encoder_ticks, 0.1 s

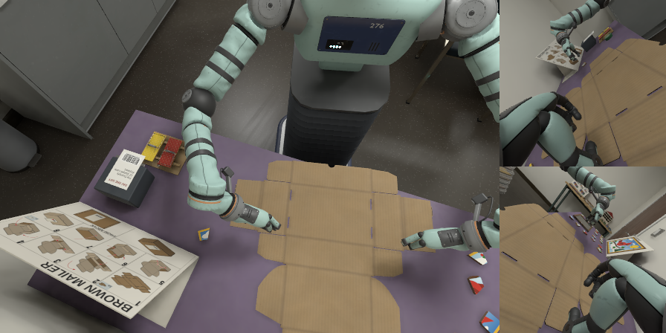R joints 55 44 -23 77 117 -93 -23, 584 -192 98, 3 14 -99, 26 96 14, 24, tips 13 14 91, 14 64 92, 5 37 63. L joints 57 47 -30 77 120 -86 -25, 583 183 101, 3 -14 -99, -25 96 -14, 24, tips 13 -13 91, 14 -64 91, 5 -36 63. Torso joints 212. Base. Camera 752 -159 850, -39 -11 -91, -14 99 -6
2669,2548,1789,2920,3381,995,1786,24,13,14,91,14,64,92,5,37,63,2699,2588,1705,2927,3418,1065,1764,24,13,-13,91,14,-64,91,5,-36,63,212,0,0,2048

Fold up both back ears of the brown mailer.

2680,2517,1789,2856,3350,1014,1739,21,13,15,91,14,63,92,5,36,63,2710,2552,1702,2860,3392,1078,1720,21,13,-15,91,14,-63,91,5,-36,62,212,0,0,2048
